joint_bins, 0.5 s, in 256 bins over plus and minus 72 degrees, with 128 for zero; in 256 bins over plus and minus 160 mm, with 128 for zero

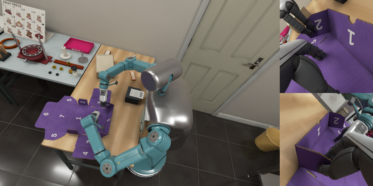R joints 68 44 -64 110 88 -67 -33, 441 -102 65, -1 1 -100, 0 100 1, 0, tips 16 38 124, 20 51 125, 4 52 126. L joints 57 24 -55 96 72 -72 -37, 471 22 15, 2 -3 -100, 1 100 -3, 96, tips 15 12 123, 21 -106 124, 2 -109 125. Torso joints 225. Base. Camera 282 551 1070, -8 -63 -77, -98 -8 16

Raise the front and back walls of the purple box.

126 124 127 118 128 130 120 0 128 128 128 128 129 129 128 127 128 128 128 128 128 128 128 128 237 129 128 128 128 128 128 130 130 128 128 128 128 128
